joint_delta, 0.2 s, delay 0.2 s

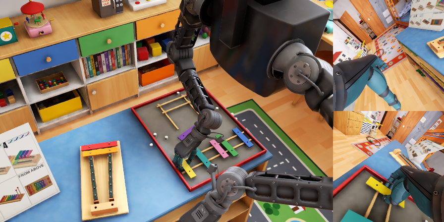R joints -1 27 -78 109 -36 -76 87, 222 -21 28, 5 0 -100, 100 0 5, 22, tips 15 29 124, 23 66 125, 7 65 125, -10 40 63. L joints 33 83 -62 130 30 -52 67, 429 319 239, 0 0 -100, -100 0 0, 96, tips 15 12 123, 21 -106 124, 4 -106 125, -13 -107 122. Torso joints 509. Camera 716 664 1171, -36 -61 -71, -86 50 1

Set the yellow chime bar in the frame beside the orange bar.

R566581517596622535385485t501511497i500494499m500493498r500500496
